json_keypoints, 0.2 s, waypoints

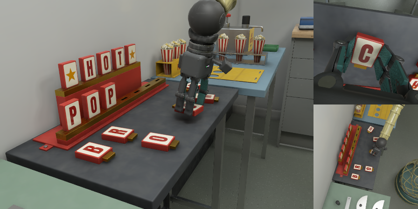R 633 164 48, 17 0 -98, -2 100 0, 49. Camera 254 782 320, 59 -73 -35, -78 -62 -2
{"arm": {"points": [612.0, 163.4, 165.7, 633.7, 129.4, 47.5, 632.3, 198.4, 47.6]}}

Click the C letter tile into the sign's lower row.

{"arm": {"points": [600.2, 160.9, 178.3, 624.4, 133.2, 60.3, 629.0, 192.1, 62.2]}}
